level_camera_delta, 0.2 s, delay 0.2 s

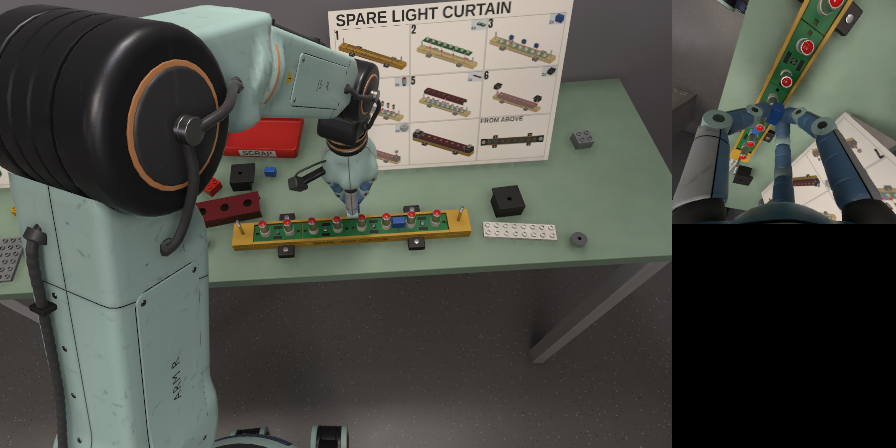R -16 628 439, 1 100 2, -2 -2 100, 9, tips 0 -25 146, 6 2 148, -6 2 148. Base. Camera 722, -6 85 53, 100 7 0

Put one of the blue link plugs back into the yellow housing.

R491526499500501501491t500504499i492497496m508497496 B500500500
